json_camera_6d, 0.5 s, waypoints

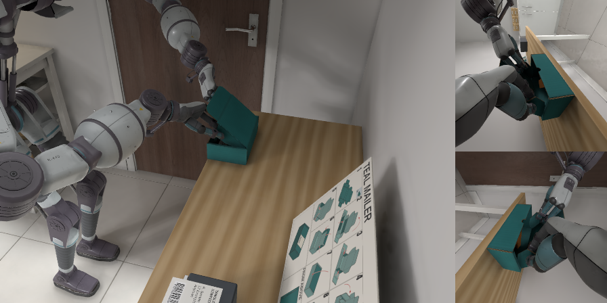R -24 -63 1224, 81 57 14, 32 -62 72, 1, tips 21 46 152, 29 66 154, 6 67 153. L 18 -168 1360, 81 56 16, 20 -53 82, 1, tips 21 -48 152, 30 -68 153, 6 -70 154. Base. Camera 1593, 2 -80 -60
{"right": {"position": [-0.024, -0.063, 1.224], "rotation": [-0.498, 0.534, 0.684, 0.319, -0.620, 0.717], "gripper": 0.001, "thumb": [0.021, 0.046, 0.152], "index": [0.029, 0.066, 0.154], "middle": [0.006, 0.067, 0.153]}, "left": {"position": [0.018, -0.168, 1.360], "rotation": [-0.545, 0.637, 0.545, 0.199, -0.533, 0.822], "gripper": 0.001, "thumb": [0.021, -0.048, 0.152], "index": [0.030, -0.068, 0.153], "middle": [0.006, -0.070, 0.154]}, "base": [0.000, 0.000, 0.000]}

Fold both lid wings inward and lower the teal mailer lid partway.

{"right": {"position": [-0.028, -0.050, 1.237], "rotation": [-0.343, 0.622, 0.704, 0.306, -0.635, 0.710], "gripper": 0.000, "thumb": [0.023, 0.057, 0.149], "index": [0.029, 0.061, 0.152], "middle": [0.006, 0.068, 0.153]}, "left": {"position": [0.013, -0.152, 1.373], "rotation": [-0.387, 0.728, 0.566, 0.213, -0.526, 0.823], "gripper": 0.000, "thumb": [0.023, -0.058, 0.149], "index": [0.029, -0.062, 0.151], "middle": [0.006, -0.069, 0.154]}, "base": [0.000, 0.000, 0.000]}
